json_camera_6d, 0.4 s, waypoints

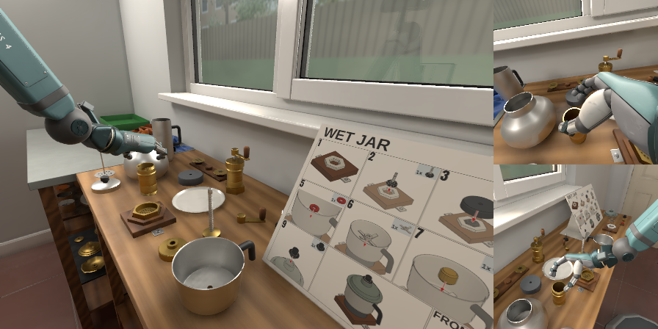R -298 -27 708, -24 36 90, 95 -8 29, 63, tips 15 8 125, 24 86 126, 6 85 125. Base. Camera 1152, 2 -93 -36
{"arm": {"position": [-0.298, -0.027, 0.708], "rotation": [-0.180, -0.930, 0.320, 0.953, -0.083, 0.292], "gripper": 0.063, "thumb": [0.015, 0.008, 0.125], "index": [0.024, 0.086, 0.126], "middle": [0.006, 0.085, 0.125]}, "base": [0.000, 0.000, 0.000]}

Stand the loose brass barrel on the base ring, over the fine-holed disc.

{"arm": {"position": [-0.299, 0.010, 0.723], "rotation": [-0.181, -0.929, 0.322, 0.953, -0.085, 0.290], "gripper": 0.063, "thumb": [0.015, 0.008, 0.125], "index": [0.024, 0.086, 0.126], "middle": [0.006, 0.085, 0.125]}, "base": [0.000, 0.000, 0.000]}
